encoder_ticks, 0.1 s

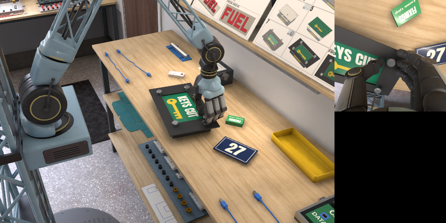R joints -3 28 -9 116 8 37 65, 633 -40 78, 0 1 -100, 24 -97 -1, 32, tips 0 -28 176, 30 25 178, 0 27 178, -30 26 178. Torso joints 487. Camera 98 -1019 869, 29 77 -57, 93 -37 -2
2011,2361,1945,3373,2137,2465,2791,32,0,-28,176,30,25,178,0,27,178,-30,26,178,487

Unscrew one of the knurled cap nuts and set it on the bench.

1954,2367,1874,3373,2192,2468,3008,32,0,-29,176,30,25,178,0,27,178,-30,26,178,487
